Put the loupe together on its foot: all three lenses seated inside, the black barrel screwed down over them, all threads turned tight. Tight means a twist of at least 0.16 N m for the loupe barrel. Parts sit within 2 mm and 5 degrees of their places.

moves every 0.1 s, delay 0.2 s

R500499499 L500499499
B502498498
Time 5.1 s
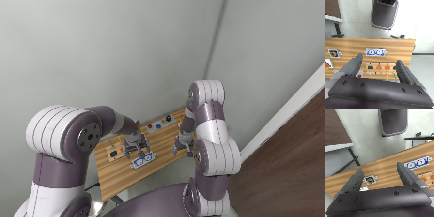C544 R531680341500600499405500467094e532555323 L468657327500600500405500468094e457546284

B508493494
B517486489
L501500502 B525479484
B532472479
B538466475
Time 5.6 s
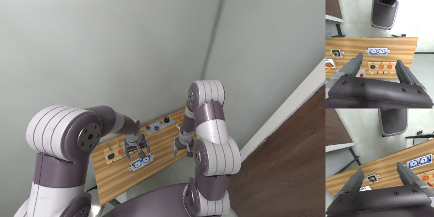C544 R531679342500600500405500468094e532555324 L469657328500600500405500468094e457546285

B542462472
R501500500 B546459469
B549456467
B549455466
B549456467
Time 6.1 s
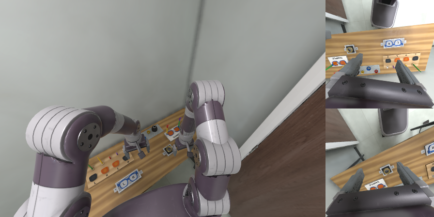C544 R531680341500600499405500468094e530555320 L469657327500600500405500468094e456546281

B547458468
B544461470
B539465473
B534470478
B527476482
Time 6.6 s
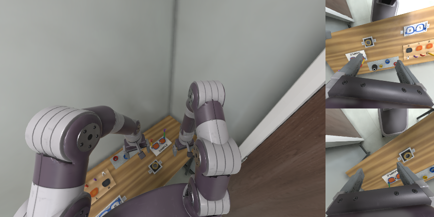C544 R531680340500600499405499468094e530555319 L468657326500600499405500468094e455546280

B519483487
B511491493
L498499496
hold
hold
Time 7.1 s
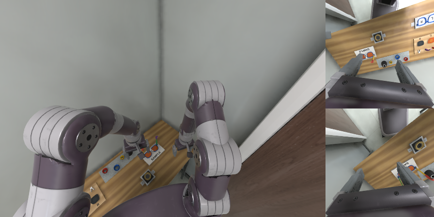C544 R530680339500600499405499468094e531555321 L468657326500600499405499468094e456545282

hold
hold
hold
hold
hold
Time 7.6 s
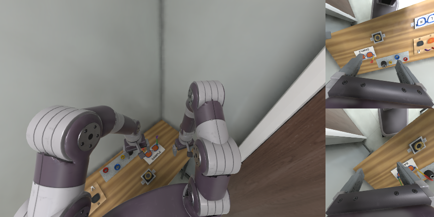C544 R531680341500600499405500468094e532555323 L468657327500600499405500468094e457546285

hold
hold
L495505500500500500462
L489512502
L481521503
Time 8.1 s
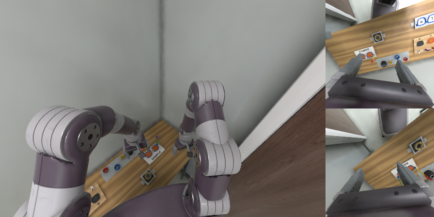C544 R531680341500600499405500468094e532555323 L468658327500600500405500468094e457546285

L475528504
L470533504
L468535505
L468536505
L469536505
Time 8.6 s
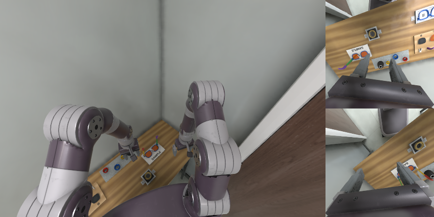C544 R531680341500600499405500468094e532555323 L456672330500600499405500468056e453553294

L468537505
L468537505
L469537505
L470537505
L470538505
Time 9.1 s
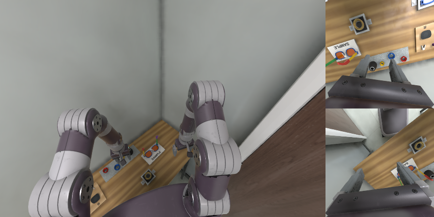C544 R531680340500600499405500468094e532555323 L440692333501600499405500468056e442568307

L470539505
L472539505
L473539504
L478537503
L483533502
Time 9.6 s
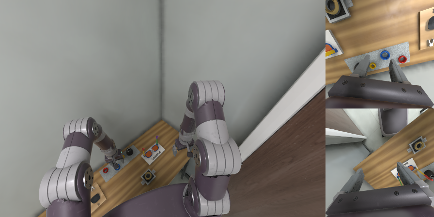C544 R531680340500600499405500468094e532555323 L424714336501600499405500468056e430588314

L490524501
L495515500
hold
L500501499501500500500
hold
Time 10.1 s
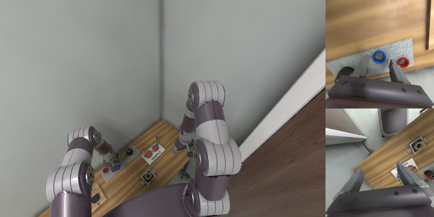C544 R531680340500600499405500468094e532555322 L418728337500600499405500468056e424603316

hold
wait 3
L500498499
hold
hold
hold
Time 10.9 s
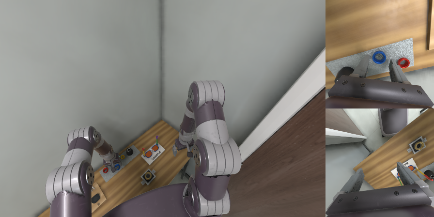C544 R531680340500600499405500468094e532555323 L418728337500600500405500468056e424603316

L501504499
L502508498501500501500
L502510498
L501509499
L500506499
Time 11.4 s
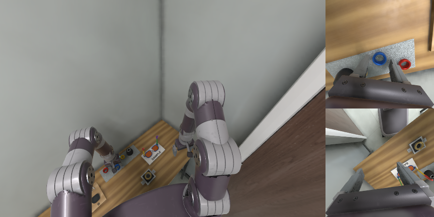C544 R531680340500600499405500468094e532555323 L418730337500600500405500468056e424605317

L500502499
L500501499
hold
L500499499500500500480
L500499499
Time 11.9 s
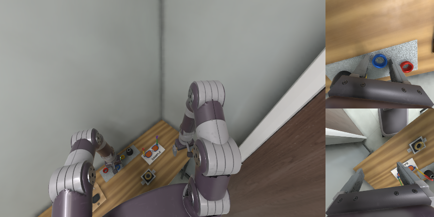C544 R531680340500600499405500468094e532555323 L418733337499600501405500468056e424608317

hold
hold
L500499499500500500494
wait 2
L502492499
L505485498
L517481494
L530481491
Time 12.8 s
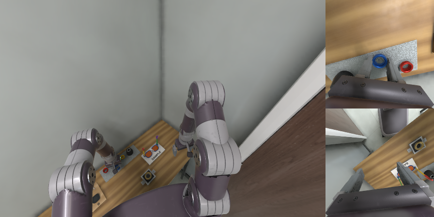C544 R531680340500600499405500468094e532555322 L419732337499600500405500468041e425607317

L539484489
L543487488
L546489487500500499500
L546491487
L545493487
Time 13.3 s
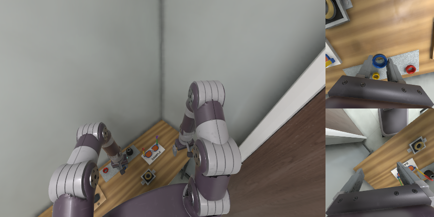C544 R531680340500600499405500468094e532555323 L434723333499600501405499468041e437597317

L546494487
L546496487
L546497487
L543499488500500500500
L537502490
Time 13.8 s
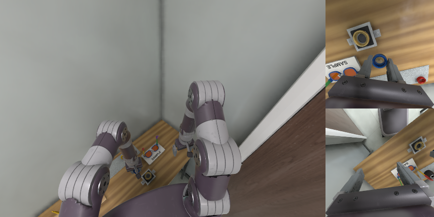C544 R531680340500600499405500468094e532555323 L459719326500600500405500468041e457592316

L525505493
L514506497
hold
hold
L500499499
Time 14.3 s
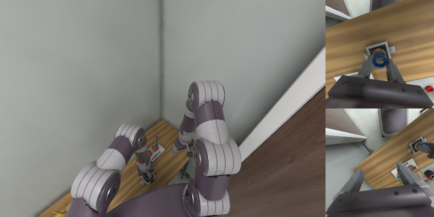C544 R531680341500600499405500468094e532555323 L475721322500600500405500468041e472594313

L500499499500500500500
hold
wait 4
L499500498
hold
hold
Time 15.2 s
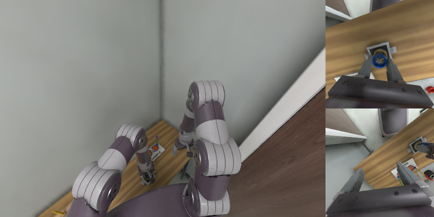C544 R531680340500600499405500468094e532555323 L476721322500600500405500468041e472594313

L499499499
hold
Le497502495
L499502499
Re500500501 L499505499e497507496
L499506499
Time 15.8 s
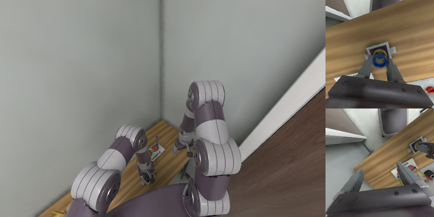C544 R531680340500600499405500468094e532555323 L475722321500600500405500468041e472595312

L499506499
L499506500
L499506500
L500504499
L500503498
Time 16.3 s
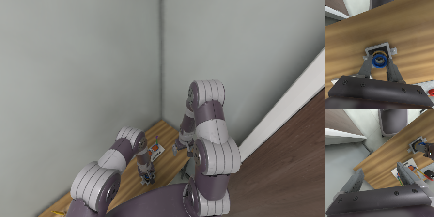C544 R531680340500600499405500468094e532555323 L475725322500600500405500468041e471598312

hold
L499500499
hold
hold
L499500499500500499514
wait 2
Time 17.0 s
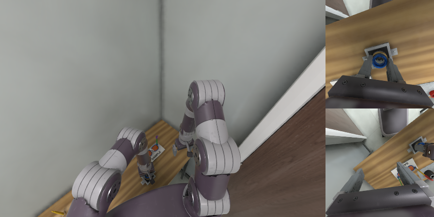C544 R531680341500600499405500468094e532555323 L475726322500600500405500468041e471599312

hold
hold
hold
L499491499
L497484499
L486482500500500500500
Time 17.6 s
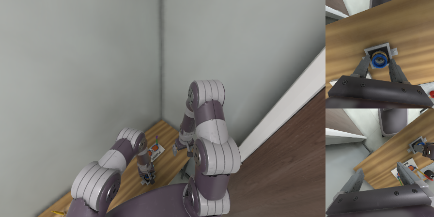C544 R531680340500600499405500468094e532555323 L475726321500600500405500468055e471600312

L472485502500499500495
L458491504
L448497504500499500500
L445500504500499500500
L444502504500499500500
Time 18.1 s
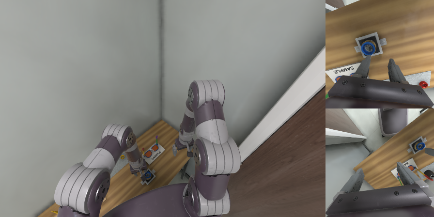C544 R530680341500600499405500468094e532555323 L461719323501600500406501467050e461592311

L443503503500498501500
L444504504
L444505504500499501500
L443506505500499500500
L444506505500498500500
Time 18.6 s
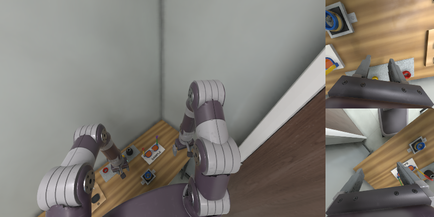C544 R531680340500600499405500468094e532555323 L429721327501600500407501464050e432595312

L446507504
L452509504500499502500
L462509503500499502500
L475508502
L486507501501499501500
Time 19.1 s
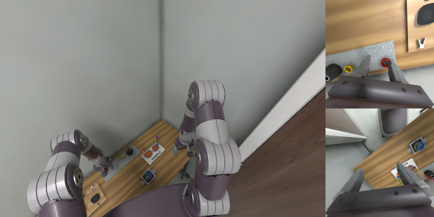C544 R531680340500600499405500468094e533555323 L405725330501600499407501462050e416600309

L494504499
hold
hold
L501500500
hold
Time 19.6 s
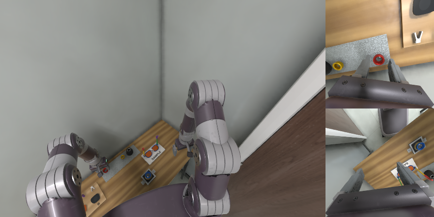C544 R531680340500600499405500468094e532554323 L399727330500600500408500461050e411604308

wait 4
L501499499
hold
L501499499
hold
hold
L501503499
L501508499
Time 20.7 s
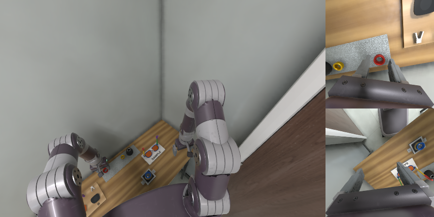C544 R531680340500600499405500468094e532555323 L400728330500600500408500461050e411604308

L501510499
L500508500500500500500
L500505499
L500502500
hold
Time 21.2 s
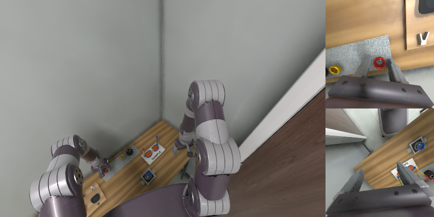C544 R531680340500600499405500468094e532555323 L400732330500600500408500461050e411608308

hold
L501499499500500500480
L500500499
L500500499
hold
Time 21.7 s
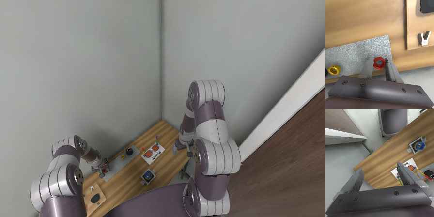C544 R531680340500600499405500468094e532555323 L400732330500600500408500461035e411609309

L500500499500500500493
L500500499500500500504
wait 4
L502493499
L506486498
L518482496
L532482494
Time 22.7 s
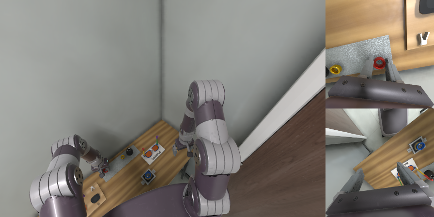C544 R531680340500600499405500468094e533555323 L401731330500600500408500461035e412608309

L544484494
L550487493
L552489493
L553490493
L553491492
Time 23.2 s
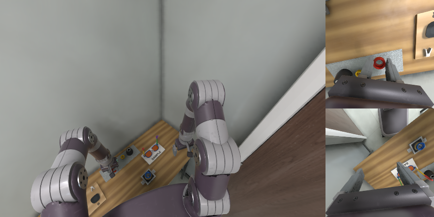C544 R531680340500600499405500468094e532555323 L421722327500600500408500461035e424597311

L554492492
L553494492
L554495492
L554496493
L552498494
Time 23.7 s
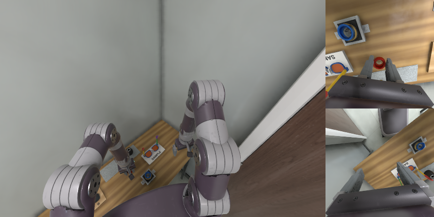C544 R531680340500600499405500468094e532555323 L449718324500600500408500461035e446592313

L547500494
L540501495
Re500500501 L527503497e521506491
L514505499
L506503500
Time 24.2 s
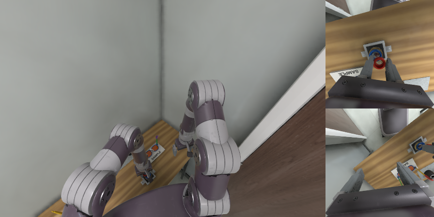C544 R531680341500600499405500468094e532555323 L473718320500600500408500461035e468591311

L501501498
hold
hold
hold
L500503499
L500507499501499500500
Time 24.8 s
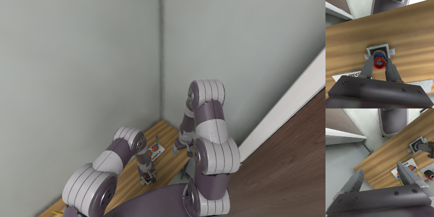C544 R531680340500600499405500468094e532554323 L476719320500600500408500461035e471593309

L499507499
L499506499
L499505499
hold
L500500499
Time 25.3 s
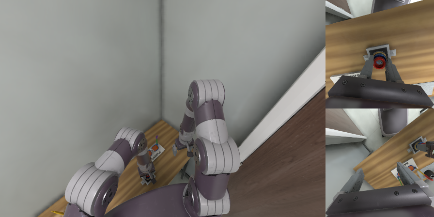C544 R531680340500600499405500468094e532554323 L476723320500600500408500460035e472596309

L500500498
hold
hold
L499500499500500500514
hold
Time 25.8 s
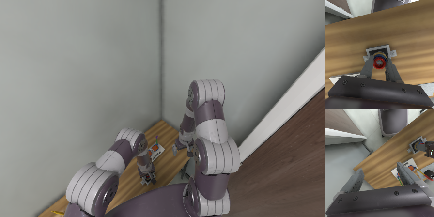C544 R531680341500600499405500468094e532554323 L476723320500600500408500461035e472597310

hold
hold
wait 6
L498492499
L496484500
L487478507500502500500
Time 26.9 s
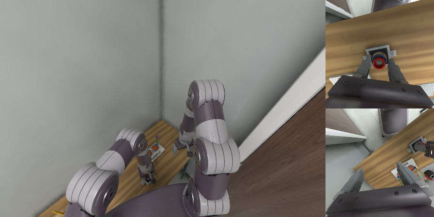C544 R531680340500600499405500468094e532554323 L476723320500600500408500461049e472597310

L477478514500505500495
L468483519500507500500
L463488523500508500500
L462493524500509501500
L461496524500509501500
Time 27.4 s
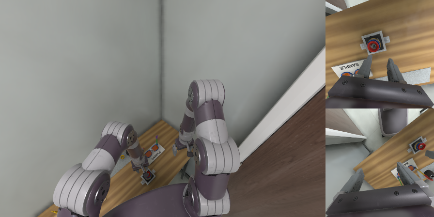C544 R531680341500600499405500468094e532554323 L465713327500600500405500468044e463588311

L460500525500509501500
L461502525500509501500
L461505525500509501500
L461508524501509500500
L462512524501509500500
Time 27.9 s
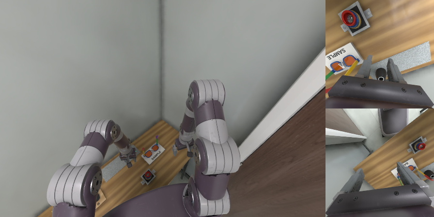C544 R531680340500600499405500468094e532554323 L443713342500600499401500486044e443591315

L464515522500509501500
L470520519500509501500
L476523515501509501500
L485520508501508501500
L494514503501506501500
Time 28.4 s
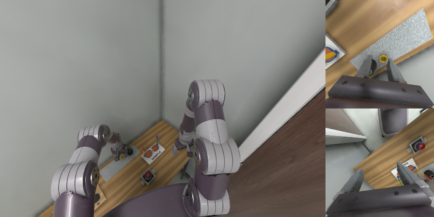C544 R531679340500600499405500468094e532554323 L427722353501600499400501501044e433602318

L499507500
hold
hold
hold
hold
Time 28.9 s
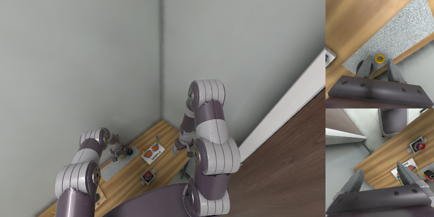C544 R531679340500600499405500468094e532554323 L424727355500600500400500508044e431610318

L499504499500501500500
L499509500
L500511500
L500510499
L500506499
L500502500
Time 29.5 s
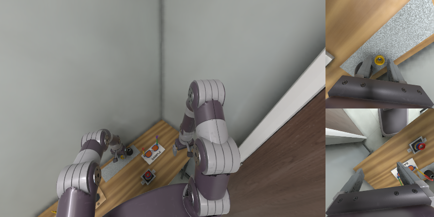C544 R531679340500600499405500468094e532554323 L424730355500600500400500509044e431614318

L500501499
hold
hold
L500499499500500500479
hold
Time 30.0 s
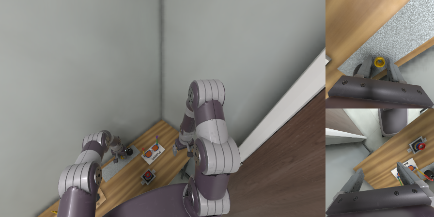C544 R531680340500600499405500468094e532554323 L424733355500600500400500509044e431616318

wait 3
L500499499500500500492
hold
hold
L500491499
L502483498
L508475493
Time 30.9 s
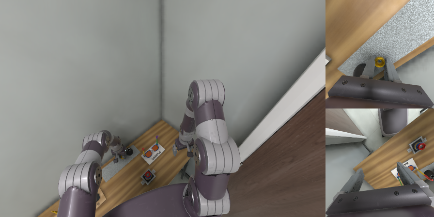C544 R531680340500600499405500468094e532554323 L424733355500600500400500509029e431616318

L517469487
L529470480
L538475474
L544481470500500499500
L546487469
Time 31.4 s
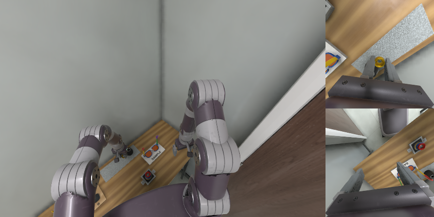C544 R531680340500600499405500468094e532554323 L431720350499600500400499509029e436600317

L547492468
L547496468
L547499468
L545501469
L541504472
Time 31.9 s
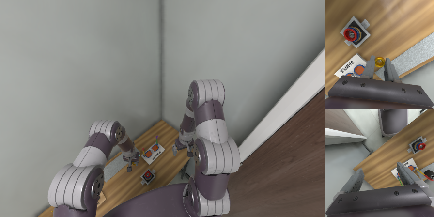C544 R531680340500600499405500468094e532554323 L458713333500600501400499509029e457588312

L534507477
L522508485
L511508491
L504505495
hold
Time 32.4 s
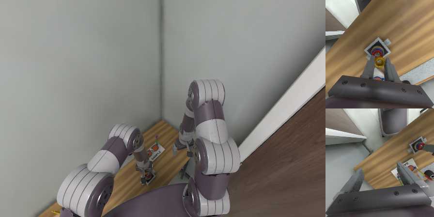C544 R531680341500600499405500468094e532554323 L474716322500600500400500509029e469590309

hold
hold
L500499499
hold
hold
hold
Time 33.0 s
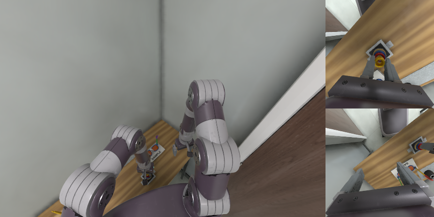C544 R531680341500600499405500468094e532554323 L475717321500600500400500509029e470591309

L499503499500499500500
L499507499
L500508499
L500506499
L500504499
L499503499
